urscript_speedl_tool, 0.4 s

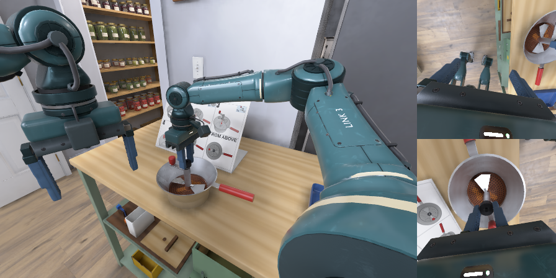R -69 322 457, 1 100 0, -52 0 -86, 28. L -194 202 244, 0 100 0, 78 0 63, 110. Base. Camera 453, 0 47 88, 100 0 0

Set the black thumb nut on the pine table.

speedl(in_tool([0.000, 0.000, -0.029, 0.00, 0.00, 0.00]), a=5) # right
rq_move(212) # right
speedl(in_tool([0.000, 0.000, 0.000, 0.00, 0.00, 0.00]), a=5) # left
rq_move(0) # left
set_base([0.000, 0.000, 0.000])
